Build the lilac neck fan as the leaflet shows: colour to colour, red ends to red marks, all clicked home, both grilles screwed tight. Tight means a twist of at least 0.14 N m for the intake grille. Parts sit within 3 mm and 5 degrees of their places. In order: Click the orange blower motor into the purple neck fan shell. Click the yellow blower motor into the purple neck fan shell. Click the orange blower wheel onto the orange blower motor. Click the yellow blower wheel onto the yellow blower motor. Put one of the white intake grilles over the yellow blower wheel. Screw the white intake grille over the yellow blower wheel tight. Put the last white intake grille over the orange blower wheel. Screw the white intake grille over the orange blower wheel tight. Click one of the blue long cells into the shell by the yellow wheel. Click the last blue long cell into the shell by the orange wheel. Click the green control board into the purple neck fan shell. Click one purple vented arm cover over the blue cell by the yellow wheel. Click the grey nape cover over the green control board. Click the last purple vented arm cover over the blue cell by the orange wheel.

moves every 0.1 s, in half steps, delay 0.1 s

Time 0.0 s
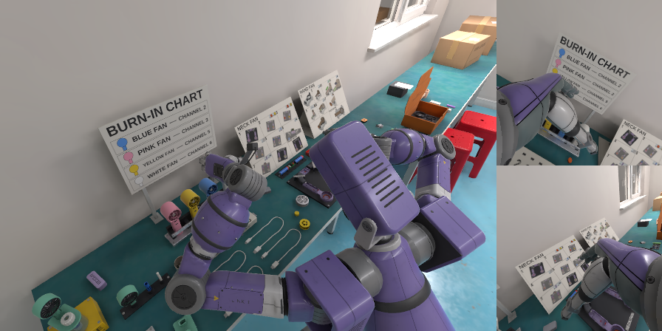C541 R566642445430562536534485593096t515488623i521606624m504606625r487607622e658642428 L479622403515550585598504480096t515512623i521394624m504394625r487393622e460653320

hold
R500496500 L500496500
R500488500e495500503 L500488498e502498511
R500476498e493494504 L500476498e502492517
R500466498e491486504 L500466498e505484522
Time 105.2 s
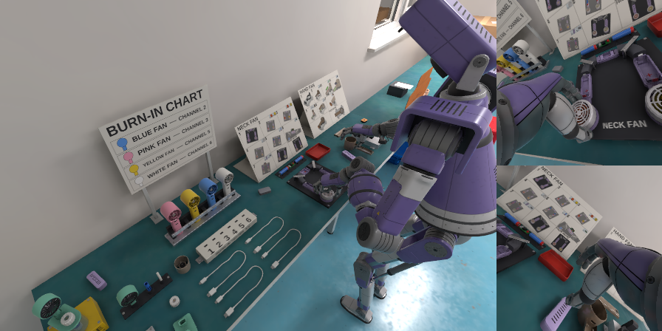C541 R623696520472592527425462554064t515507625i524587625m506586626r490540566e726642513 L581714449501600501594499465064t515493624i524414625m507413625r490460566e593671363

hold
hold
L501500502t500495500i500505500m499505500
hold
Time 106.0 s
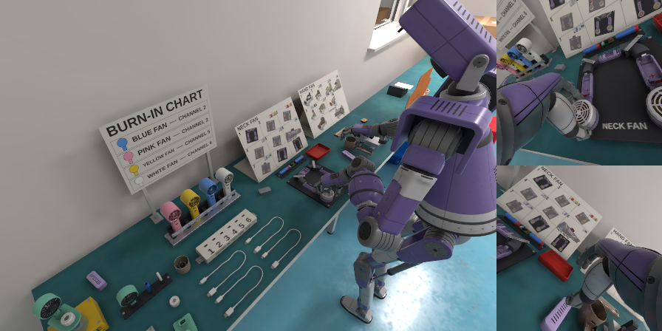C541 R623696520472592527425462554064t515507625i524587625m506586626r490540566e726642513 L581714449500600500594500466055t515488624i524419625m506419625r490460566e594672365

L500500500500532500500t500491499i500503500m500503499r500500499
L500500500500564500500t501481498i499507499m500507498r500500497
L500500500500590500500t502475496i499511498m500511497e410426444
L500500500500602500500t501477496r500500497
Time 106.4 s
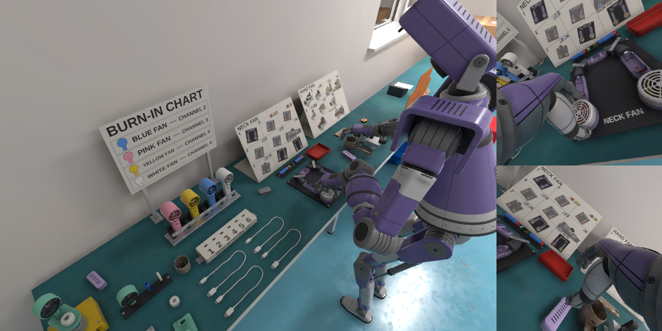C541 R623696520472592527425462554064t515507625i524587625m506586626r490540566e726642513 L582714449500600499580500440051t515487624i524421625m506420625r490460564e589668360

L500500500500610498500t501476496i499512498m500513497r500500497
L500500500500608498500
L500500500500604498500r500500497
L498500500500600498500r500499497
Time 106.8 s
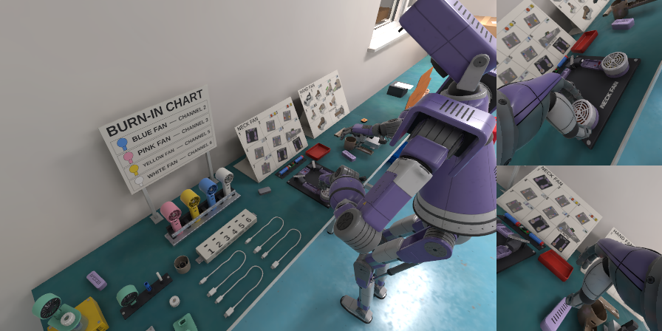C541 R623696520472592527425462554064t515507625i524587625m506586626r490540566e726642513 L582714448499600499517499402050t515487624i524422625m506421625r490460561e570650354

L498500500501594496500
L498500500500588498500
L498500500500588498500r500499498e455466553
L498500501500590498500
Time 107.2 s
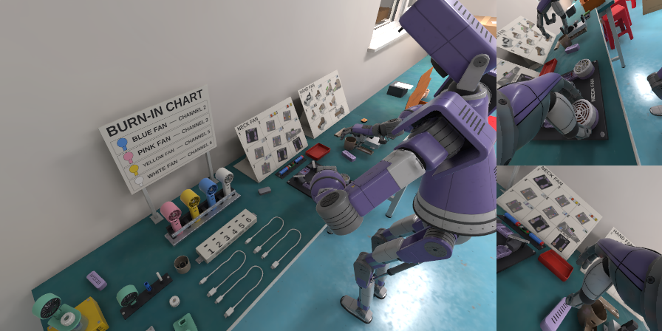C541 R623696520472592527425462554064t515507625i524587625m506586626r490540566e726642513 L582714448499600499454499411050t515487624i524422625m506421625r490459558e557638360

L498500501500596498500
L498500501500602498500r500499499
L498500501500606500500
L500500502500610500500
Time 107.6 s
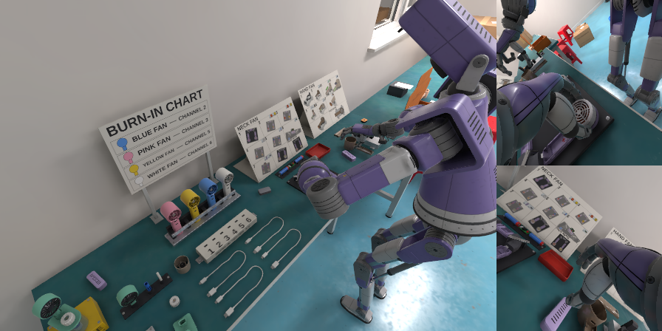C541 R623696520472592527425462554064t515507625i524587625m506586626r490540566e726642513 L582714448500600500408500460050t516486624i524421625m506421625r490458556e552637373

L500500502500608500500e496508598
L500500502498600500500
L500500502498590500500
L500500502498554500500
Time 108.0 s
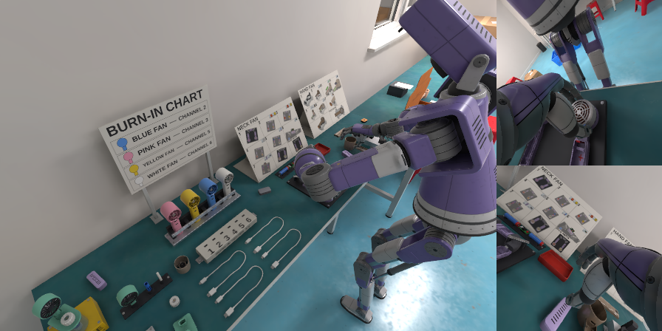C541 R623696520472592527425462554064t515507625i524587625m506586626r490540566e726642513 L581714448500600500405500531050t516487624i524422625m506421625r490457556e551639391

hold
L500500502500506500500
hold
hold
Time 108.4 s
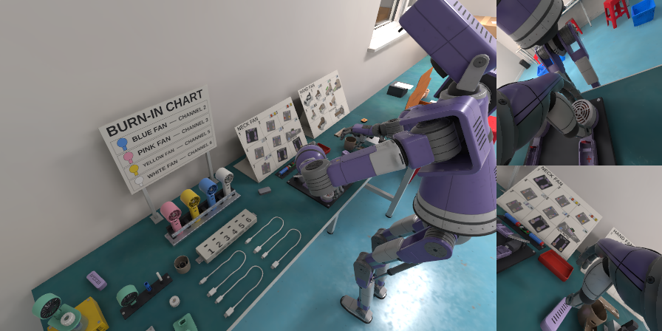C541 R623696519472592527425462554064t515507625i524587625m506586626r490540566e726642513 L581714448500600500412500547050t516486624i524421625m506421625r490457556e552639397

Lt499481497i499510499m500510498
L500500502500498500500t500493500i500504500m500504500
Lt500501500i500499500m500499500
L500500502500494500500m500499500
L500500502500468500500t500502500i499498500m500498500
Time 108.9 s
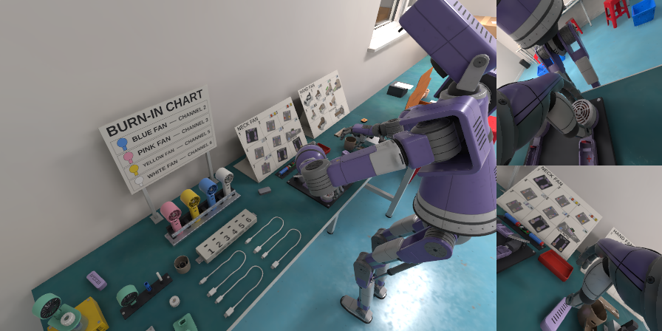C541 R623696520472592527425462554064t515507625i524587625m506586626r490540566e726642513 L581714448500600500411500546052t516487625i525420625m506420626r490457556e552639397

L500500500500436500500t500502500i499498500m500498500
L500500500500410500500t500505500i499496500m500495500r500500501e495492425
L500500500500396500500i500495500r500501505
L500500500500392500500t499503500i500496500
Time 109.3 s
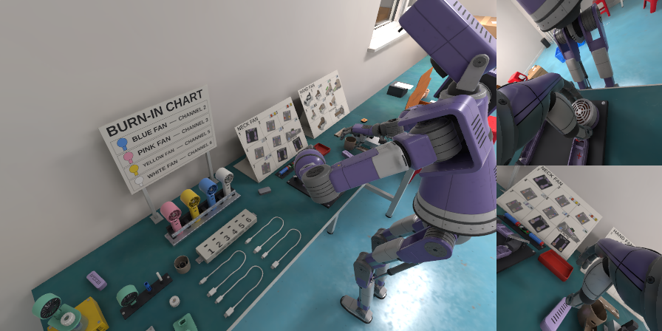C541 R623696520472592527425462554064t515507625i524587625m506586626r490540566e726642513 L581714449500600500400500509058t516490624i524417625m506417625r490457556e551639387

L500500498500392498500r500501505
L500500498502394499500r500501505
L500500498502398500500r500501505
L502500499502404500500e535514430
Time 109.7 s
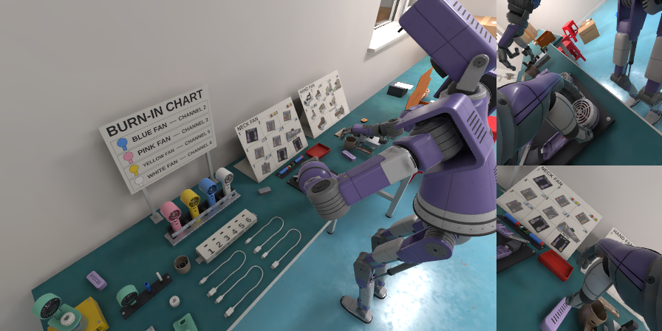C541 R623696520472592527425462554064t515507625i524587625m506586626r490540566e726642513 L581714449500600499421499438065t515493624i524413625m506414625r490459562e553637370

L504498501502408499500e553540432
L502502499500406500500
L500500500500406502500
L500500502501400502500
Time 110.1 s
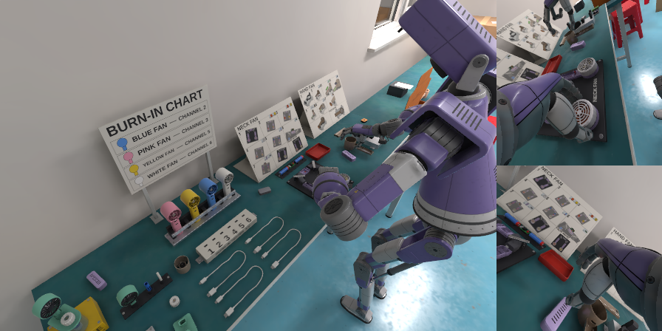C541 R623696519472592527425462554064t515507625i524587625m506586626r490540566e726642513 L582714448501600499476499403065t515493624i524413625m506414625r490459566e561642357

L500500502501396502500
L500500500501390502500
L498500500500388502500
L497500497499390504500
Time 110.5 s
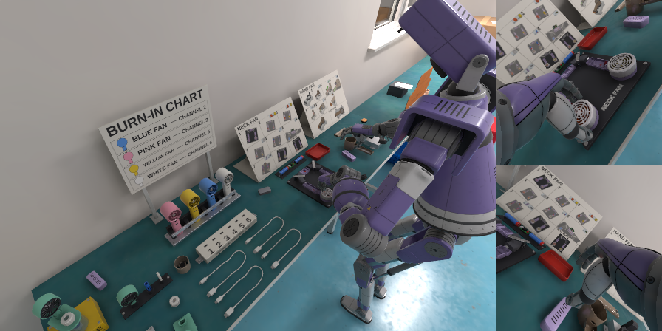C541 R623696520472592527425462554064t515507625i524587625m506586626r490540566e726642513 L582714449501600500545499411065t515493624i524413625m507414625r490459566e577657353

L489500493497398505500m498501500
L496502493498420501500m497501500
L500502498498452501500
hold
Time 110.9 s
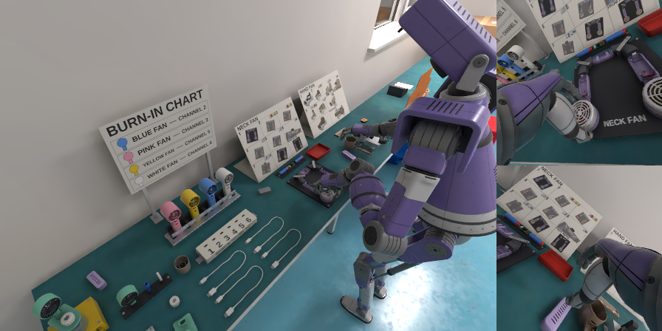C541 R623696519472592527425462554064t515507625i524587625m506586626r490540566e726642513 L581714448501600501591500460064t515493624i524414625m507413625r490459566e599672362

hold
hold
Lt500496500i500505500m500504500
Lt500495500i500506500m500505500
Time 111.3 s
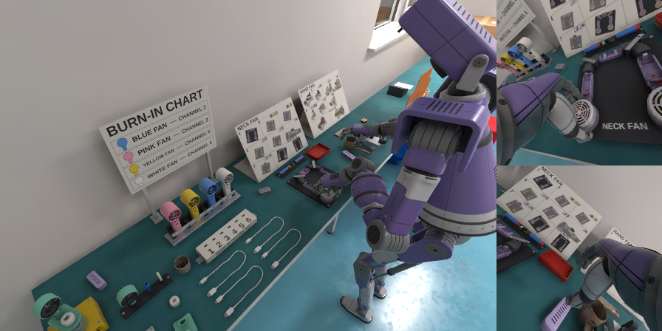C541 R623696520472592527425462554064t515507625i524587625m506586626r490540566e726642513 L581714448500600500594500467065t515493624i524414625m506414625r490459566e601674364

L500500500500502500500m500505500
L500500500t500496500i500505500m500505500
Lt500496500i500505500m500505500
L500500500500506500500t500501500i500505500m500505500
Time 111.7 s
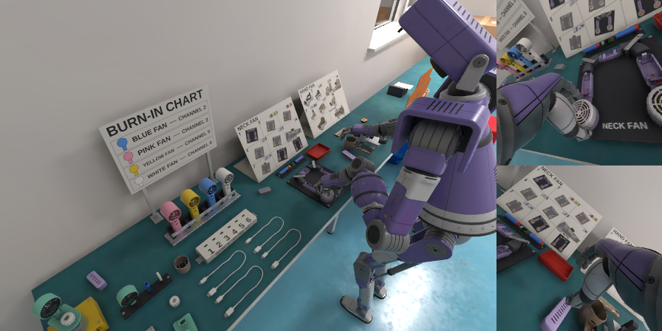C541 R623696520472592527425462554064t515507625i524587625m506586626r490540566e726642513 L581714448500600500594500466055t515489624i524419625m506419626r490459566e601674364

L500500500500534500500t500495500i499502500m500502499
L502500500500564500500t500486498i499506499m500506498r500500498e429456451
L502500500500588498500t501476496i499509499m500509497r500500497
L500500500500602498500t501476496i499511498m500510497
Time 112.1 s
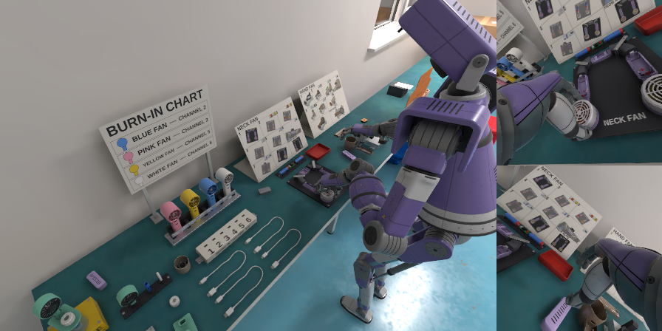C541 R623696520472592527425462554064t515507625i524587625m506586626r490540566e726642513 L581714449500600500588500452053t515489625i524421625m506421625r490459566e595670360

L500500500500608498500t501476496i499513498m500513497r500500497
L500500500500610498500r500500497
L500500500500608498500
L500500498500604498500t502476496r500500497
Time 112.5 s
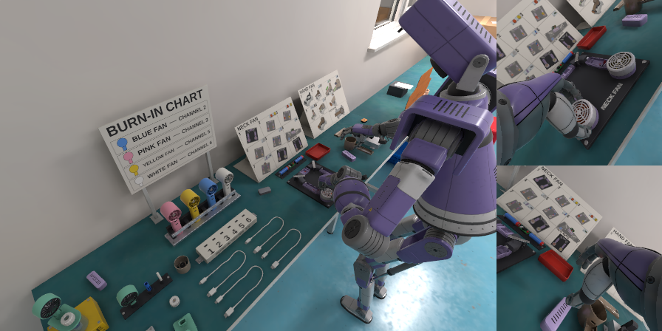C541 R623696520472592527425462554064t515507625i524587625m506586626r490540566e726642513 L582714449499600499536499407051t515487624i524422625m506421625r490459562e573653353

L499500498500596498500
L498500500500594498500e437446549
L498500500500592498500r500499498
L498500500500594498500
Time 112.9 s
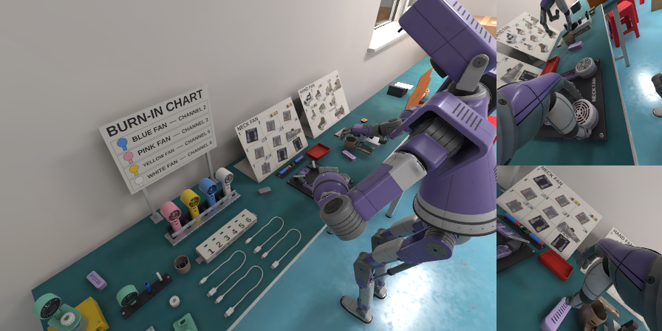C541 R623696520472592527425462554064t515507625i524587625m506586626r490540566e726642513 L582714448499600499466499406050t515487624i524422625m506421625r490459559e558640360

L498500500500600498500
L498500500499606498500m500512498r500499498
L498500501498610500500
L500500502500610500500
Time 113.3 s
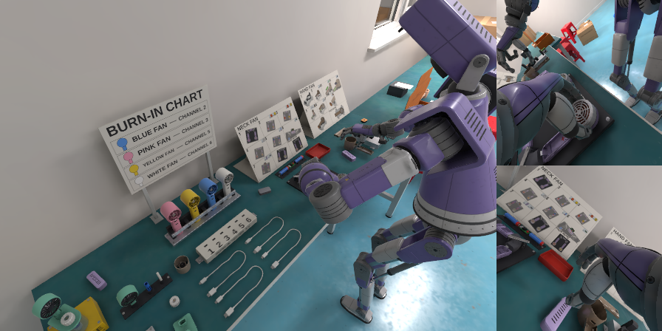C541 R623696520472592527425462554064t515507625i524587625m506586626r490540566e726642513 L582714448500600500410500456050t516487624i524422625m506421625r490458557e554640373

L500500502500608500500
L498500501498600500500e497502592
L498500501498580501500
L498500501500548502500t498476495r500499500
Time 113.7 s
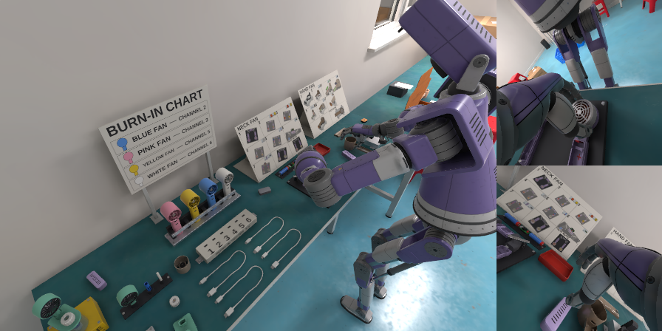C541 R623696520472592527425462554064t515507625i524587625m506586626r490540566e726642513 L582714448501600500404500527050t518487624i524422625m505422625r490458556e553642391

L498500500
Lt494476495
hold
L498500500498506500500
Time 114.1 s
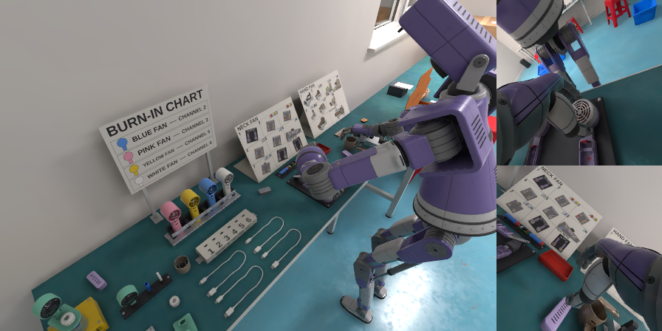C541 R623696520472592527425462554064t515507625i524587625m506586626r490540566e726642513 L582714448500600501411500546050t519486624i524421625m505422626r490457555e553642396

L498500500500520500500
L500500502500528500500
L500500502500522502500t495477496
L498500500t492477496m502512497
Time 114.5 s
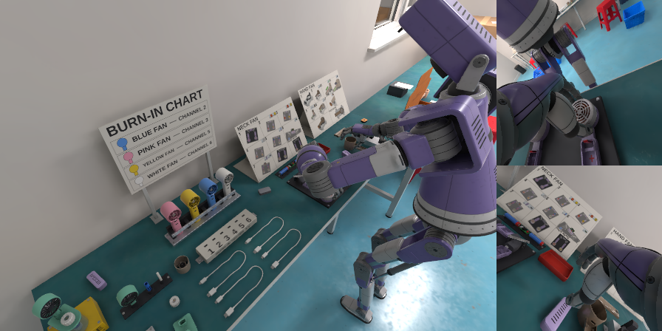C541 R623696520472592527425462554064t515507625i524587625m506586626r490540566e726642513 L582714448500600500416500554050t519486624i523421625m505422626r490457556e553642398

Lt490477495
L498500500500504500500
Lt488477495
hold
L498500500500508500500
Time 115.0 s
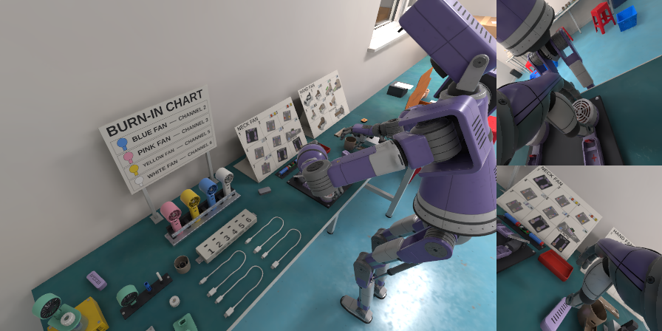C541 R623696520472592527425462554064t515507625i524587625m506586626r490540566e726642513 L582714449500600500418500557050t520486624i523421625m505422626r490457556e554642399

L498500500500522500500t487477495
L498500500500532502500
L500500502500524502500
hold
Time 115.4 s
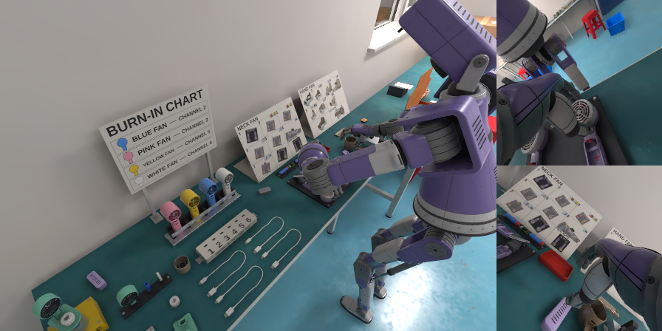C541 R623696520472592527425462554064t515507625i524587625m506586626r490540566e726642513 L581714448500600500425500566050t521486624i523421625m505422626r490457556e554642400

hold
L500500502500508500500t494486498i501509499m501508498
Lt497497500i500502500m500502500
Lt499501500i500499500m500499500
L500496502t498502500i500499500m500498500
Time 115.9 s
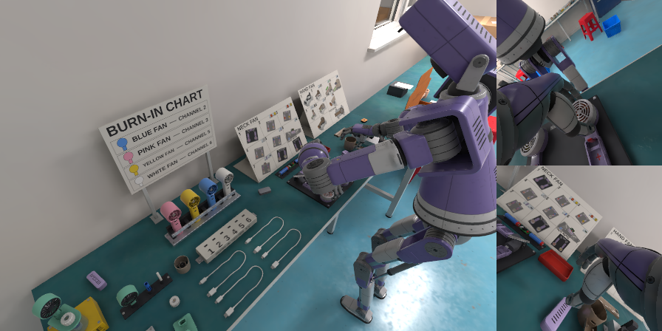C541 R623696520472592527425462554064t515507625i524587625m506586626r490540566e726642513 L581714448500600500426500567050t523486624i523421625m505422626r490457556e554642401

L500478500t498502500i500499500m500498500
L500460500500498500500t499502500i500498500m500498500
L500466500500468500500t498506500i500494500m501494500r500501502
L500486500500436500500t496505500i500495500r500501505e489492450
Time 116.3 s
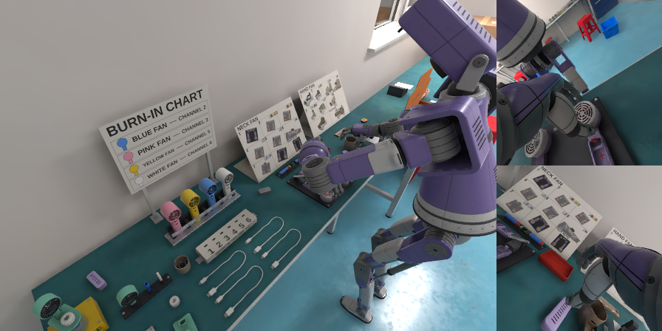C541 R623696520472592527425462554064t515507625i524587625m506586626r490540566e726642513 L581710449500600500427500568055t521489624i523418625m505419626r490457556e553641401

L500496498500410498500t495503500i501498500r500501505e493494426
L500496500500394498500m501499499r500501505
L500496500500386500500t497500500r500501505
L500498498500386500500r500501504
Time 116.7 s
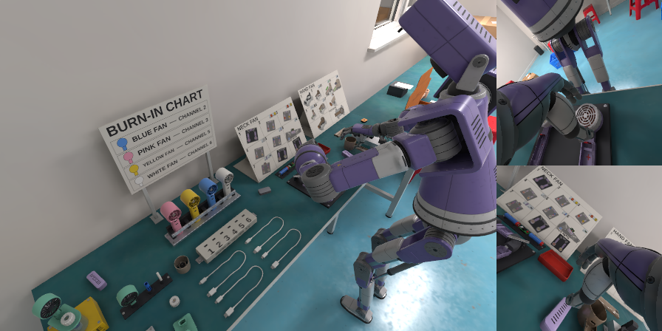C541 R623696520472592527425461554064t515507625i524587625m506586626r490540566e726642513 L581708449500600500402500518065t517493625i524414625m506413626r490458561e551639388

L500498498502388500500r500501504e506478403
L498498500502386500500r500501502
L500496500502390499500
L502496500502396499500e536508424
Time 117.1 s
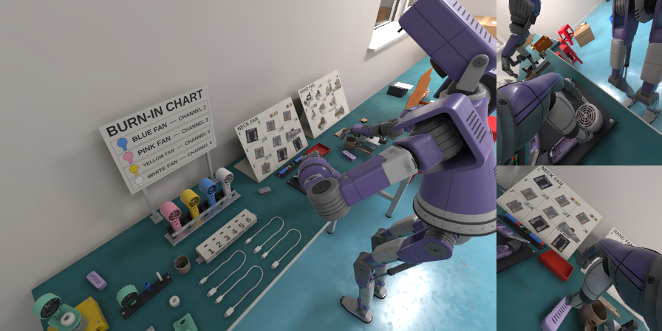C541 R623696519472592527425462554064t515507625i524587625m506586626r490540566e726642513 L581708448499600499418498442064t515493625i524414625m506413625r490460566e552636369

L504496501502402499500e553536430
L502498499502402500500
L500496500501406502500
L500496502501410502500
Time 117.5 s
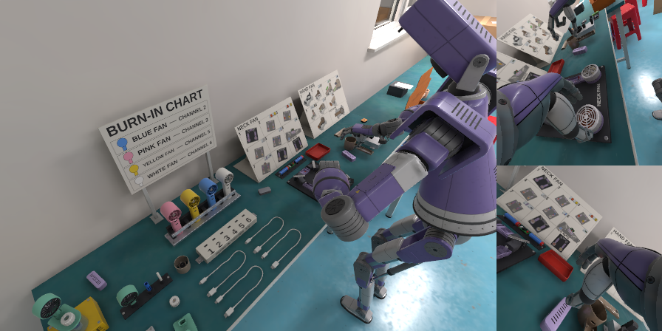C541 R623696520472592527425462554064t515507625i524587625m506586626r490540566e726642513 L582707448501600499475499403064t515493625i524414625m506413625r490460566e561640355

L497494505505424503500
L487488511515452508500
L477484521521476515500
L465490535525484518500
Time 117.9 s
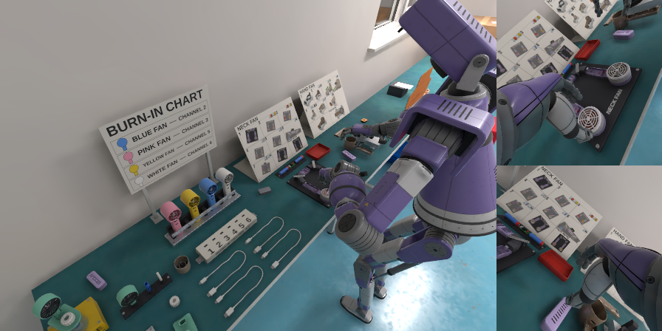C541 R623696520472592527425462554064t515507625i524587625m506586626r490540566e726642513 L580705450498600504525504403064t515493625i524414625m506413625r490460566e570649351

L456496547528484519500
L448500554529482517500
L441502560529478515500
L432502570526476512500
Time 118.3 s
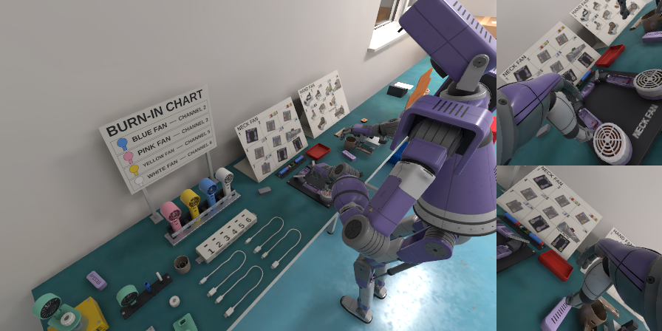C541 R623696520472592527425462554064t515507625i524587625m506586626r490540566e726642513 L571704459485597521535525410064t515493625i524414625m506413625r490460566e576655352

L426502579525476508500
L423500583521476505500
L421502584518474500500
L421502584510474494500
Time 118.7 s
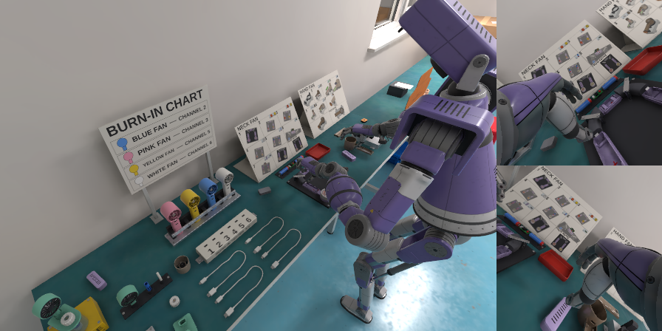C541 R623696520472592527425462554064t515507625i524587625m506586626r490540566e726642513 L557704475475591534547542422064t515493625i524414625m506413625r490460566e583666364

L426508581502476490500
L439518566497478487500e484504593
L458520546494484488500e487500571
L479512520e494498536
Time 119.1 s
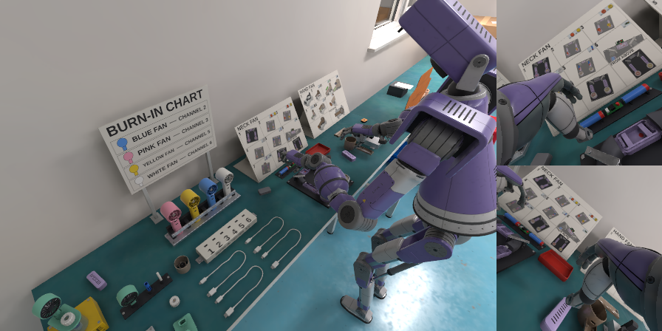C541 R623696520472592527425462554064t515507625i524587625m506586626r490540566e726642513 L544705489475591533560542432064t515493625i524414625m506413625r490460566e583671384

Le499500512
hold
L502500500
R501500515500502500500t500504500i500495500m500495500 L506494508t500495500i500505500m500505500
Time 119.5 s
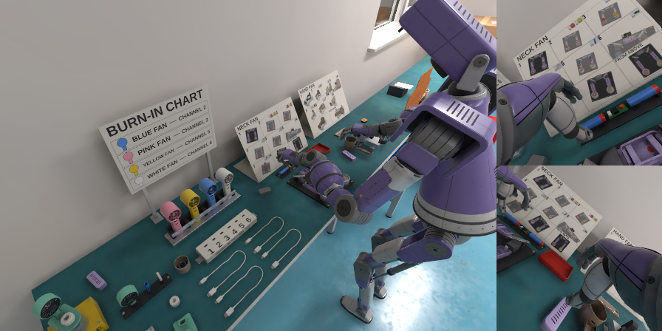C541 R623696520472592527425462554064t515507625i524587625m506586626r490540566e726642513 L540707493477592530565538434064t515493625i524414625m506413625r490460566e582670388

R501498548502506499500t500510500i500489500m500489500 L520484521503498497500t500490500i500511500m500511500
R503496575502508499500t500511500i500488500m500488500 L536480537t500489500i500512500m500512500
R504496587504510499500t500511500i500488500m500487500 L553486556503500495500t500489500i500512500m500512500
R507498586504510499500t500510500i500495500m500494500 L563496564503500495500t500490500i500505500m500505500
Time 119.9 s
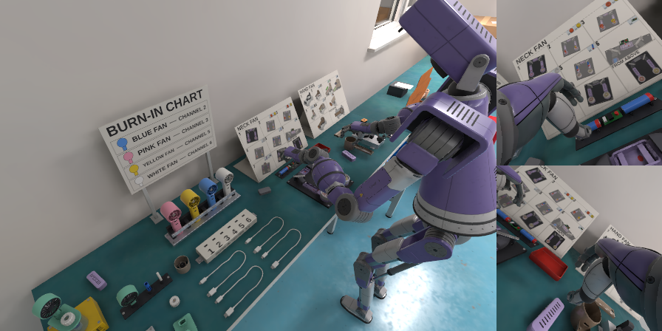C541 R624696526473592528426462556051t515513625i524580625m506579626r490540566e726640514 L542705496478592531566538435051t515487625i524421625m506420625r490460566e584671392

R505496585504510499500t500504500i500495500m500495500 L566500567506500493500t500496500i500505500m500505500e534510557
R504496571504508501500t500503500i500496500 L562506562505500495500t500497500m500503500e533506553
R501496539i500498500m500497499 L549516553505500495500t500499499m500501500
Rt501509498i499496499m500495498r500500499 L533520534t500491498i499505499m500504499r500500498
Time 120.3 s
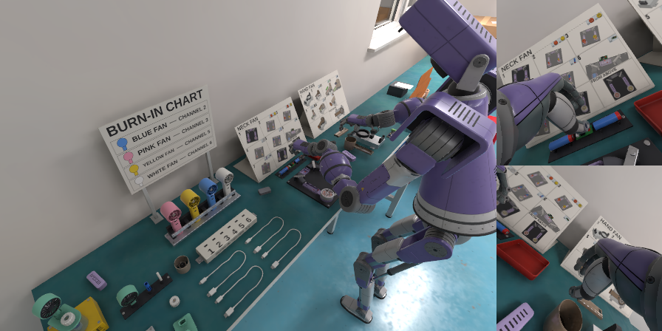C541 R625695545476591533430460560032t515523625i524570625m506569626r490540566e726637517 L557705510482592534568537436032t515477625i524431625m506430625r490460566e591673403

Rt500502500i500499500m500499500r500500501 L517514516t500499500i500501500m500501500r499500500
Lt500493499i499504499m500504499r500500499
Rm500502501r500500501 Lt500503501i500498501m500499501r500500501
hold
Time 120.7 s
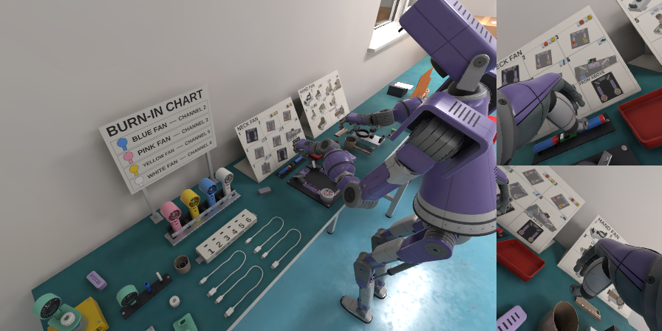C541 R625695546476591533431460560027t515526624i524568625m506567625r490540566e726637517 L561708515483592535568537437023t515472624i523434625m506433624r490460565e595674407

Rm500501500 L500504502495500497500
L496510507482500490500
L493516513473500485500
L492520515469502484500
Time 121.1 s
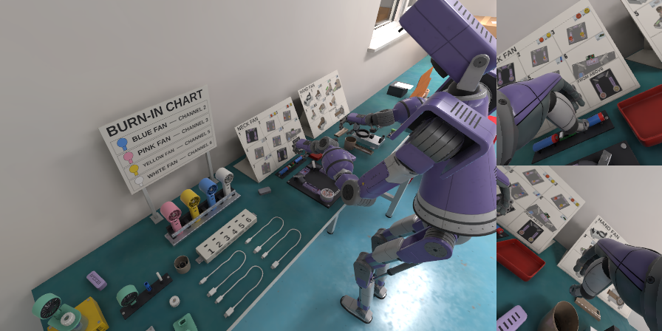C541 R625695546476591533431460560028t515525625i524568625m506568625r490540567e726637517 L561709515487595528570529435028t515475624i523432626m506432625r490460566e594673409

L493522513467502484500
L495520513467502484500
L496524509472500487500
L499530506483500492500
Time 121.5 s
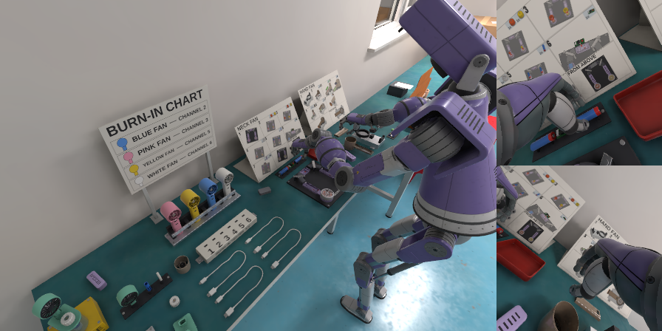C541 R625695546476591533431460560028t515525625i524568625m506568625r490540567e726637517 L560713517497600508571508430028t515475624i523432626m506431625r490460566e590667421

L500528502493500496500
L498516500
hold
hold
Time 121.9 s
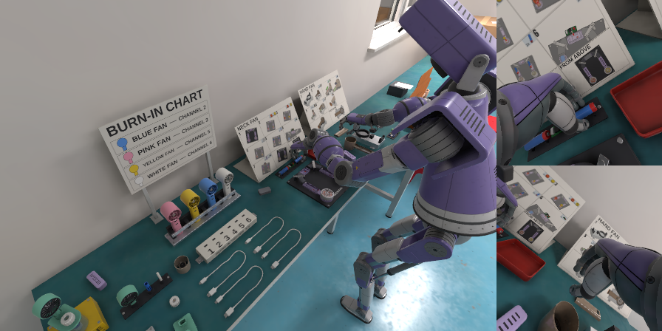C541 R625695546476591533431460560028t515525625i524568625m506568625r490540567e726637517 L560718517500600500571500430028t515475624i523432626m506431625r490460566e590664426

Lt500497500i500504500m500503500
Lt500495500i500506500m500505500
Lt500495500i500507500m500506500
Lt500495500i500507500m500506500
Lt500496500i500507500m500506500
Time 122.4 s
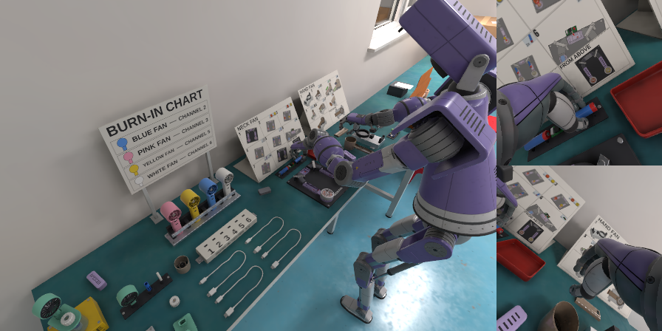C541 R625695546476591533431460560028t515525625i524568625m506568625r490540567e726637517 L560718517500600500571500430019t515471624i523437626m506436626r490460566e590664425

Lt500496500i500503500m500506500
Lt500498499i500504499m500502499
Lt501490497i499506498m500503498r500500499
Lt501484495i499509497m499506497r500500497
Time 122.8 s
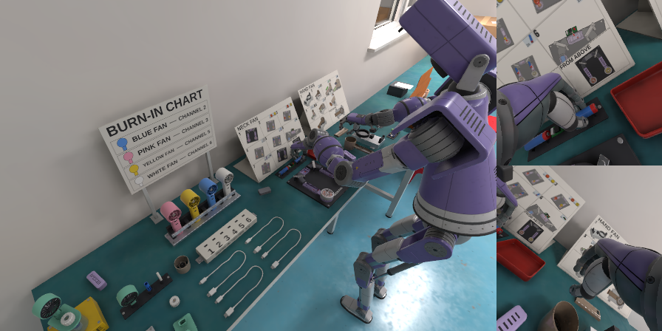C541 R625695546476591533431460560028t515525625i524568625m506568625r490540567e726637517 L560718517500600500571500430015t515470625i524441626m506440626r490460566e590664425

Lt502481494i498509496m499507496
L500498500t502481494i498510496m499508496r500500497
L500480500r500500497
L502460499502504500500m500508497
